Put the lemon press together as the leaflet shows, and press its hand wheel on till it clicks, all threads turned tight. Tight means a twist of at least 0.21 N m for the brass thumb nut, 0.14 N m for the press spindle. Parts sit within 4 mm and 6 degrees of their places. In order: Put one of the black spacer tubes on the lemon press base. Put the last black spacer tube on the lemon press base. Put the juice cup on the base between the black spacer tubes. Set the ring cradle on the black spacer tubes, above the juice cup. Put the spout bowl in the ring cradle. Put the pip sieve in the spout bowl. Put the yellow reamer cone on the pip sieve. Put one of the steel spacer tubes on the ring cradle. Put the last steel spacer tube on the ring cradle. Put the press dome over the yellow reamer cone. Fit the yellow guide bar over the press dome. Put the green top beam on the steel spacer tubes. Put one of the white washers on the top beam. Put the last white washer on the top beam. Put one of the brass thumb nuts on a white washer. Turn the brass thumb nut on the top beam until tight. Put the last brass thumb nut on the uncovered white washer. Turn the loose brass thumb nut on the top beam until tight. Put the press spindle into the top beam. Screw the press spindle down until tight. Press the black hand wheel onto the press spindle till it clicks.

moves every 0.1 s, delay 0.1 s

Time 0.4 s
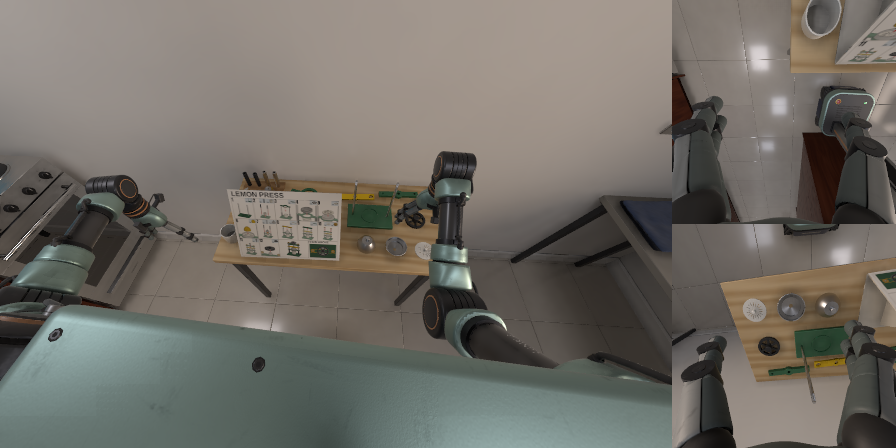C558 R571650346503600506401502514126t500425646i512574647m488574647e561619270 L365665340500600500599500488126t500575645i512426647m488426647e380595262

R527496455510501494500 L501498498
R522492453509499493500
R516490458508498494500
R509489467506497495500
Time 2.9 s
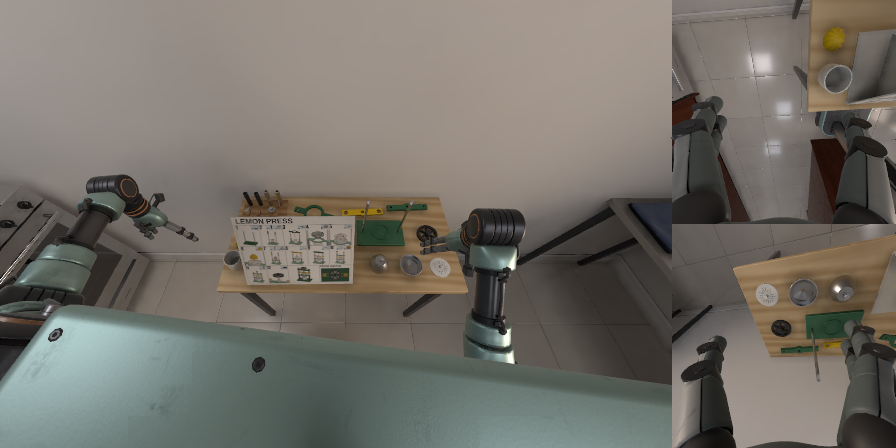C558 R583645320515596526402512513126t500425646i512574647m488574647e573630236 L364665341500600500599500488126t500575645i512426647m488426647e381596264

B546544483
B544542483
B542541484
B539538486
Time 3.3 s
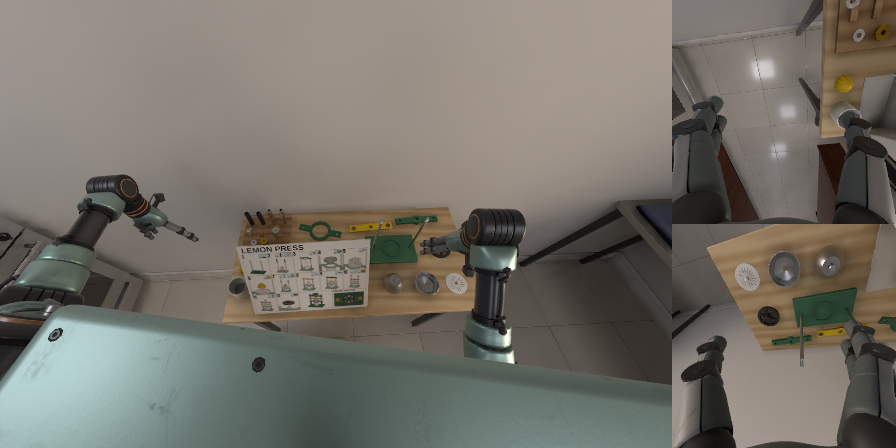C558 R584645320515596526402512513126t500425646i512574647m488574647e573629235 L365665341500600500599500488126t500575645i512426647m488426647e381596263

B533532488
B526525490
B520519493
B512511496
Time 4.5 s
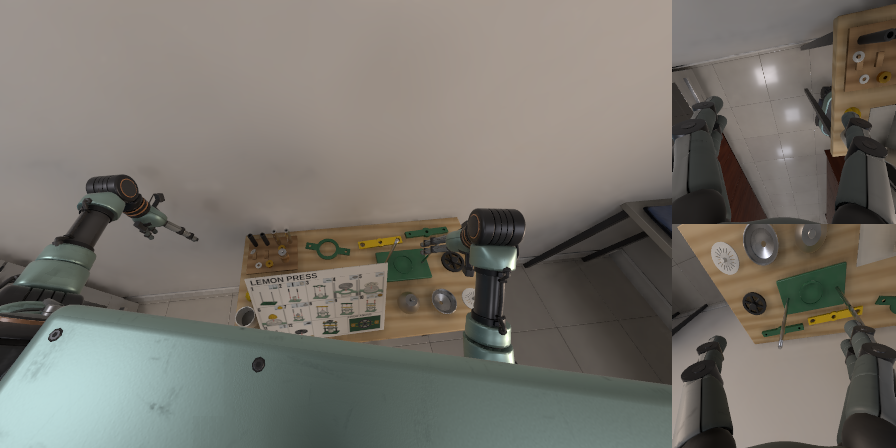C558 R583645320515596526402512513126t500425646i512574647m488574647e572630236 L364665341500600500599500488126t500575645i512426647m488426647e380596264

hold
L512503500498514501500t500496500i500504500m500504500
L521509504496528501500t500488500i500512500m500512500
L523510506495533502500t500488500i500512500m500512500
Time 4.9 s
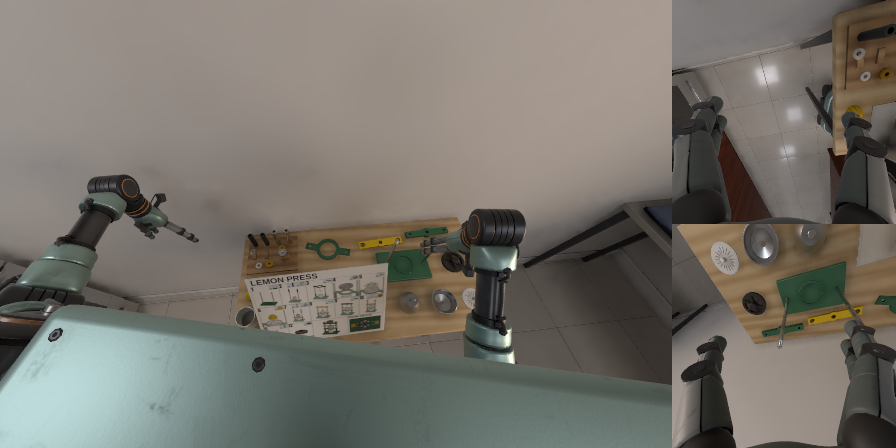C558 R583645320515595526401512513126t500425646i512574647m488574647e572630236 L366666341500600498598500479126t500574646i512427647m488427647e382597265

R501500501 L521509506494534503500t500490500i500511500m500511500
L519508504495535504500t500493500i500511500m500511500
L517506503496536504500t500494500i500511500m500511500
L516505502496536505500t500494500i500511500m500511500
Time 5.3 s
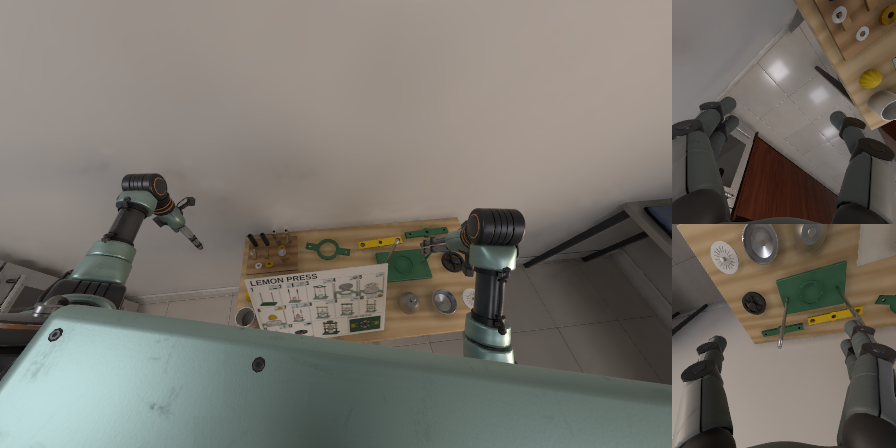C558 R583645320515596526402512513126t500425646i512574647m488574647e572630236 L375671344493599492575500434102t500561646i512442647m488442647e391605269

L515506502497536506500t500494500i500511500m500511500
L515506502498536506500t500493500i500511500m500511500
L515506502498535506500t500492500i500511500m500511500
L514506502499535506500t500491500i500512500m500512500
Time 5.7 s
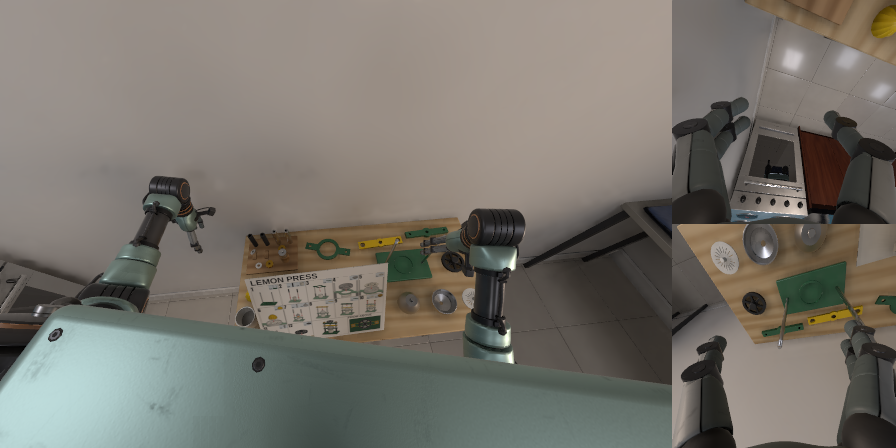C558 R583645320515596526402512513126t500425646i512574647m488574647e572630236 L381674346481598494529500404081t500553646i512455647m488455647e398611270

L514507501500535506500t500491500i500511500m500511500
L513506500501535506500t500491500i500505500m500505500
L513506500502535506500t500492500i500504500m500504500
L513506501503535505500t500489500
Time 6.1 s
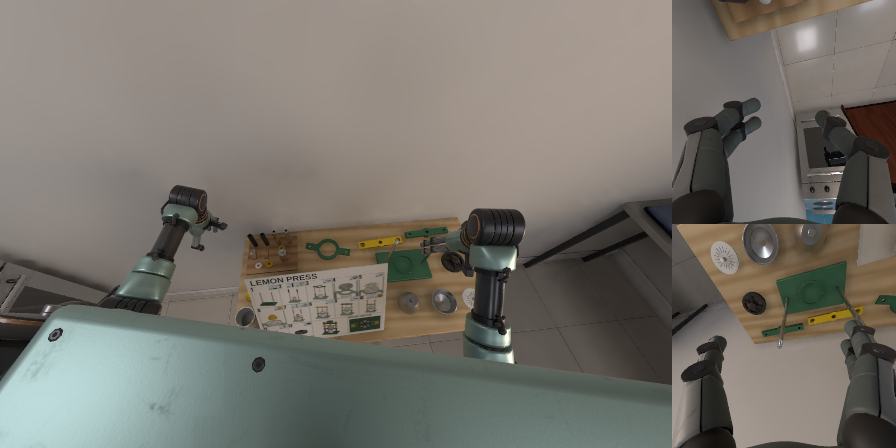C558 R583645320515596526401512513126t500425646i512574647m488574647e572630236 L386677347472596507476500403059t500543646i512467647m488467647e402616263

L513507501503536505500t500491498i500509498m500509498
L512507501504535505500t500497500i500501500m500501500
L512507501504535504500t500498500
L511507501505536503500
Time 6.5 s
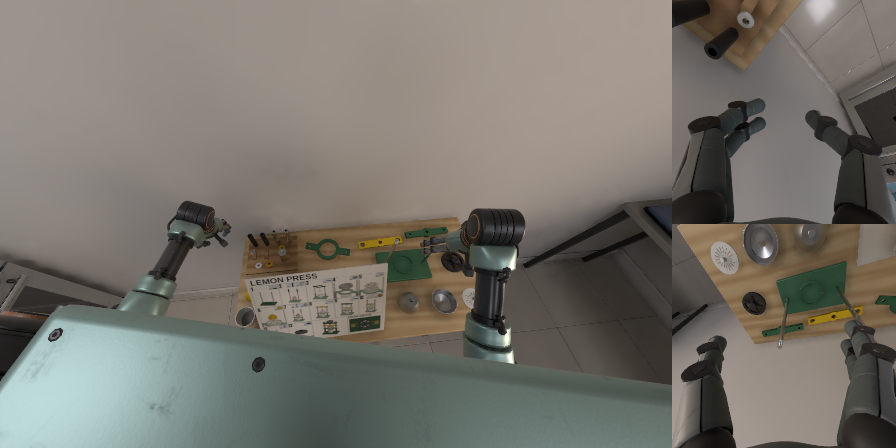C558 R583645320515596526401512513126t500425646i512574647m488574647e572630236 L392680348473593526430500429043t500533645i512472646m488472646e401618254

L511508501506535503500
L511508502506535502500
L511508503506535501500
L511509503506534500500
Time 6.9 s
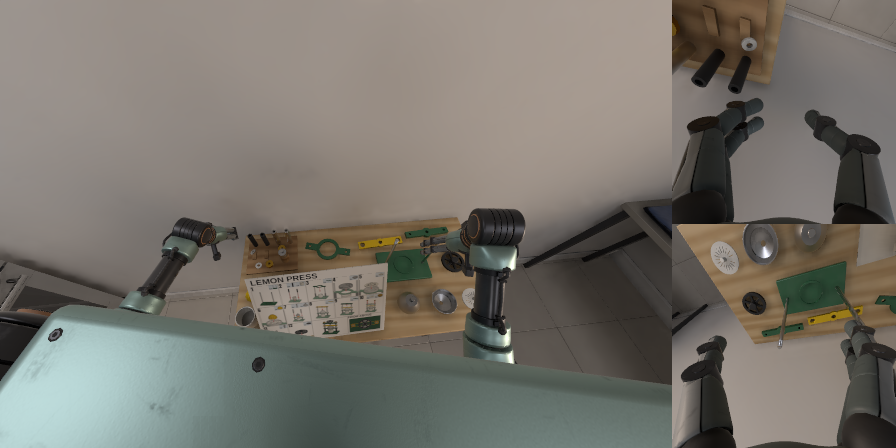C558 R583645320515596526401512513126t500425646i512574647m488574647e572630236 L397684350489589544403500476046t500532646i512469647m488469647e397616247

L511509504506533500500
L511510504505532499500
L511510505505530498500
L511509505505527498500
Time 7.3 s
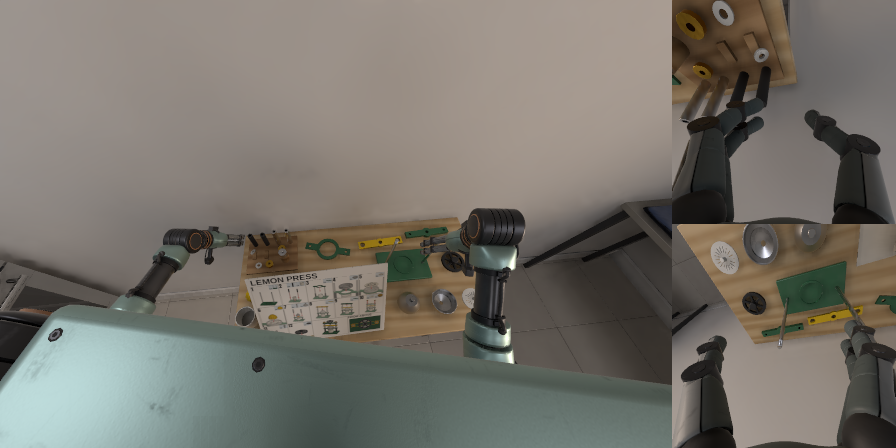C558 R583645320515596526401512513126t500425646i512574647m488574647e572630236 L403688352513585551403500525046t500532646i512469647m488469647e395614247

L511510506504525498500
L509509505503520499500
L506504502502510499500
L502500499501503500500
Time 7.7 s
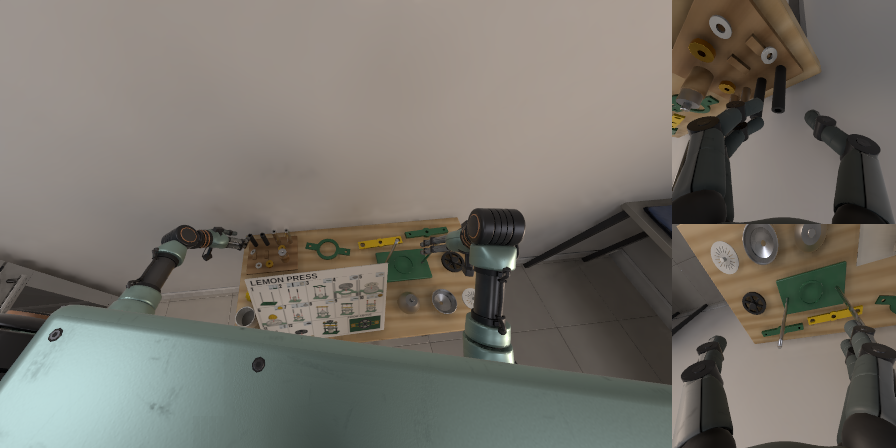C558 R583645320515596526401512513126t500425646i512574647m488574647e572630236 L407693355534581547418500558046t500532646i512469647m488469647e398616254

hold
hold
hold
L501499500
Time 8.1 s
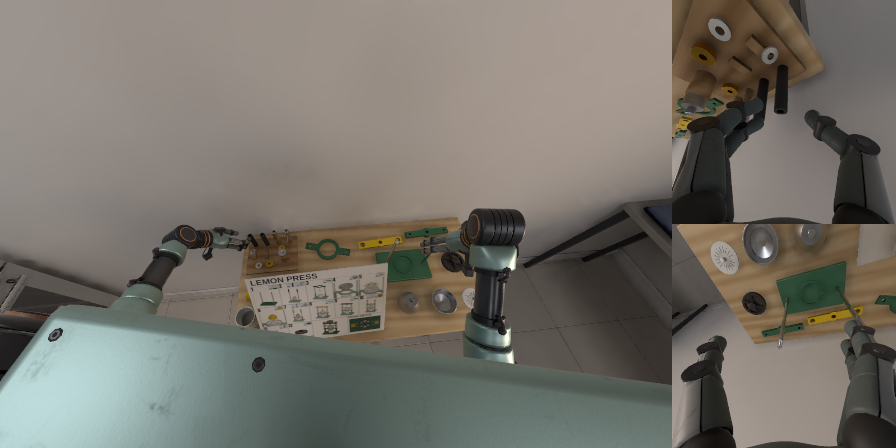C558 R583645320515595526401512513126t500425646i512574647m488574647e572630236 L408693355535581547420500560046t500532646i512469647m488469647e398616255

L502501501t500495500i500506500m500506500
L505506502
L507511504t500494500
L507512505t500494500i500506500m500506500
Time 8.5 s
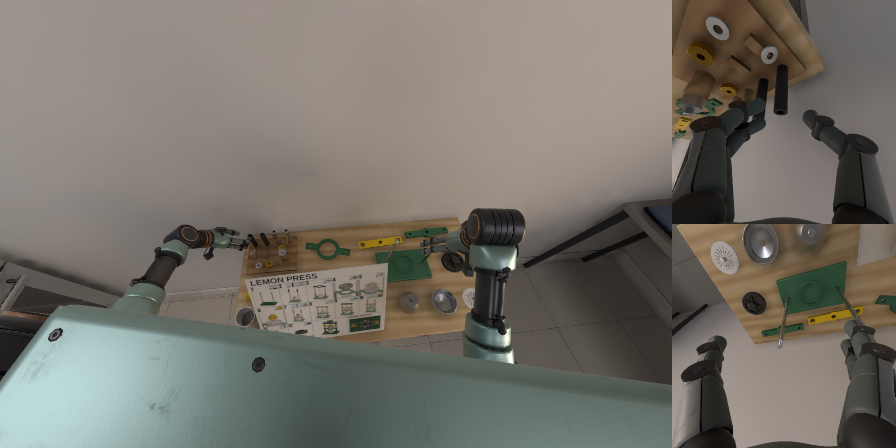C558 R583645320515596526401512513126t500425646i512574647m488574647e572630236 L409695356535581547420500560039t500529646i512473647m488473647e400617256

L506511506t500494500i500506500m500506500
L506511506t500494500i500506500m500506500
L505510505t500494500i500506500m500506500
L504508504t500495500i500506500m500506500
